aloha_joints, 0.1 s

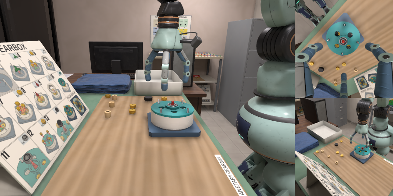R joints -23 5 122 -4 46 -6, 338 147 156, 0 0 -100, 84 54 0, 119, tips 0 -67 147, 59 34 147, -58 34 147. Torso joints 270. Base. Camera 286 726 288, 18 -93 -31, -98 -19 1
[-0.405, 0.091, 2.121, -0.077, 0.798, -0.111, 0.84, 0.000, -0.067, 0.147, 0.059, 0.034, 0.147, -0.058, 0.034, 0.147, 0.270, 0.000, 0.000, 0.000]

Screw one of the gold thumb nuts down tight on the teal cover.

[-0.357, 0.117, 2.062, -0.064, 0.829, -0.450, 0.73, 0.000, -0.062, 0.147, 0.049, 0.028, 0.147, -0.049, 0.028, 0.147, 0.270, 0.000, 0.000, 0.000]
